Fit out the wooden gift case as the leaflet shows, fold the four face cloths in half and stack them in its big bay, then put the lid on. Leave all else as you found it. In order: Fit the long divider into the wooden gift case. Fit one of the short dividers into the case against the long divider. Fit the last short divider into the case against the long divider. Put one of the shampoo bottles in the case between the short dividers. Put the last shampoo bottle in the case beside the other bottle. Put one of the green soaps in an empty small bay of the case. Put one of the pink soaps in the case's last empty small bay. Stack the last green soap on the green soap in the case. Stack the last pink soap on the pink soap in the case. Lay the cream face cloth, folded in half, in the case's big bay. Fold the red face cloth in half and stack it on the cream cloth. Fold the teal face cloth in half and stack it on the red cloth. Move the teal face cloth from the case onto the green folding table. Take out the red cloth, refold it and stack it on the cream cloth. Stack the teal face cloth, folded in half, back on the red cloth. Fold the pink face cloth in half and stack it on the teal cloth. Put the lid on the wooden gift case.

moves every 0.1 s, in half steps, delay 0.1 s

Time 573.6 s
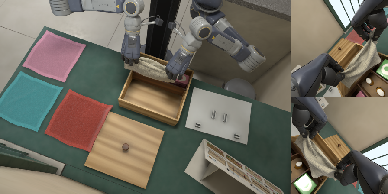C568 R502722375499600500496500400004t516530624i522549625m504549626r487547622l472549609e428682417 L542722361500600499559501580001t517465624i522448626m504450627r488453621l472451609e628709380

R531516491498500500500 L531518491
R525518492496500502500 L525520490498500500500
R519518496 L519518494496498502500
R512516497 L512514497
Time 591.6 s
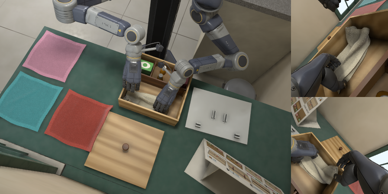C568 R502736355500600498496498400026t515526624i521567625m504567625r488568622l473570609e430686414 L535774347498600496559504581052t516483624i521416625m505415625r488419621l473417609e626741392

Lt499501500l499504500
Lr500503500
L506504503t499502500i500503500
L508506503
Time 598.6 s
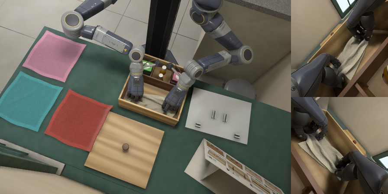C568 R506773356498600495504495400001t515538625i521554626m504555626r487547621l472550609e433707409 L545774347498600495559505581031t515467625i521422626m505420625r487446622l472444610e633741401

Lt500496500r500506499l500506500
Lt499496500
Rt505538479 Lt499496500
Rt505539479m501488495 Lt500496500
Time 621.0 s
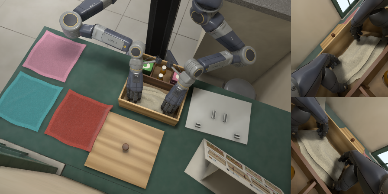C568 R505768360499600499498499400067t515506624i521587625m504590624r487587622l473589609e431707411 L545768347499600498559502581067t515493624i521411625m504412625r488413622l473411609e633734395

R500468502e502480498 L498470502
R500476502e502482498 L500476502
R500484502e500492500 L500484502
Re500496500
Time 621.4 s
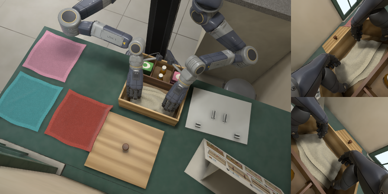C568 R505762360499600499498499400065t515507624i521587625m504586625r487587622l473589609e431704411 L545762347499600498559502581064t515493624i521414625m504413625r488413622l473411609e633732393

hold
L500498502
hold
hold
R500502502494500501500 L500490502
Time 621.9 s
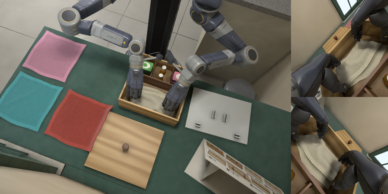C568 R505762360499600499498499400065t515507624i521587625m504586625r487587622l473589609e431704411 L545762347499600498559502581064t515493624i521414625m504413625r488413622l473411609e633732393

R502504500490502503500 L500480502
R504508496492502503500 L500470500e501476486
R507514491 L500464500
R512522485 L500460498
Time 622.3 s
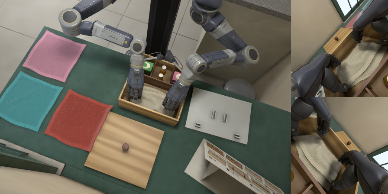C568 R506763359498600494498494400065t515507624i521587625m504586625r487587622l473589609e432705410 L545757346499600498559502581064t515493624i521414625m504413625r488413622l473411609e633728391

R516528481 L500460500
R516528483 L500460500
R515526487 L500462500
R509522493e511508493 L498468500
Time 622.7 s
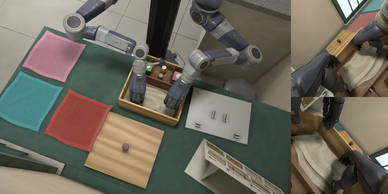C568 R510769355498600494498494400065t515507624i521587625m504586625r487587622l473589609e437709407 L545749346499600498559502581064t515493624i521414625m504413625r488413622l473411609e632723388

R504516496 L500476500
R500508500 L500486502
R498506504
R499502506
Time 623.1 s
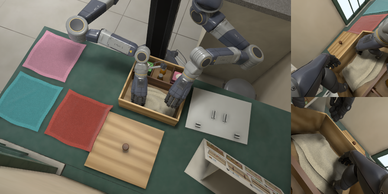C568 R511773354498600494498494400065t515507624i521587625m504586625r487587622l473589609e438710407 L545745345499600498559502581064t515493624i521414625m504413625r488413622l473411609e632721387

R501500508
R503500512
R504500517t500499500
R504500517
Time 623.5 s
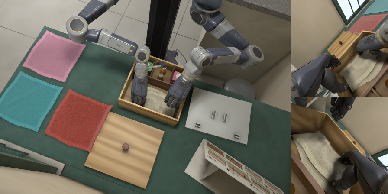C568 R511773355498600494497494400063t515508624i521587625m504586625r487587622l473589609e438710407 L545745345499600498559502581064t515493624i521414625m504413625r488413622l473411609e632721387

R505500515t500498500
R503500512
R501498510t500497500
R499496506
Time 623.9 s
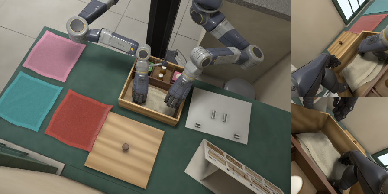C568 R512773358497600494497494400063t515509624i521587625m504586625r487587622l473589609e438711406 L545745345499600498559502581064t515493624i521414625m504413625r488413622l473411609e632721387

R500490504
R496478504t501497500
R490468503e489480505
R486456503t500501500e483472508 L498498502
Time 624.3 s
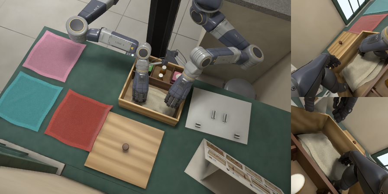C568 R512770358498600494498494400066t515506624i521587625m504586625r487587622l473589609e437708407 L545745345499600498559502581064t515493624i521414625m504413625r488413622l473411609e632721387

R483448504e485468509
R479444506e481470512
R478442504e478468516
R482444502
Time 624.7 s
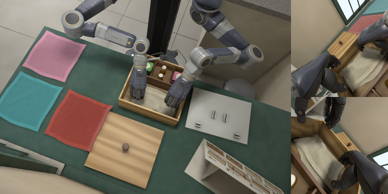C568 R508759359498600493498493400065t515507624i521587625m504586625r487587622l473589609e433701410 L545745345499600498559502581064t515493624i521414625m504413625r488413622l473411609e632721387

R486454503
R492464503
R494474501
R496486502
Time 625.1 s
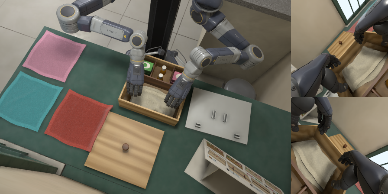C568 R505749359498600493498493400065t515507624i521587625m504586625r487587622l473589609e431698411 L545745345499600498559502581064t515493624i521414625m504413625r488413622l473411609e632721387

hold
hold
hold
R494486499 L490490499
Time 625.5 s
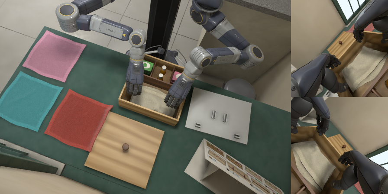C568 R505749359498600494497494400065t515507624i521587625m504586625r487587622l473589609e431697411 L545745345499600498559502581064t515493624i521414625m504413625r488413622l473411609e632721387

R486474495502500498500 L480482494
R477468492504502496500e486480515 L469478491
R469468493506502497500e482484518 L459478490498502500500
R456470494e475488526 L444482492
